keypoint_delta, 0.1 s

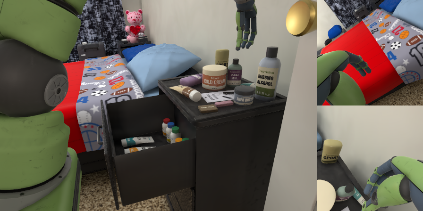R 285 135 753, -4 100 -7, 74 8 67, 36, tips 15 14 147, 23 65 144, 6 66 144. L -481 59 704, 0 100 0, 27 0 -96, 118, tips 15 27 141, 23 -110 144, 6 -110 144. Camera 574, -3 42 91, 100 7 0

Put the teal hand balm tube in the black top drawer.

R560527500501501515497500484t500509501i499494498m500496499 L500500500
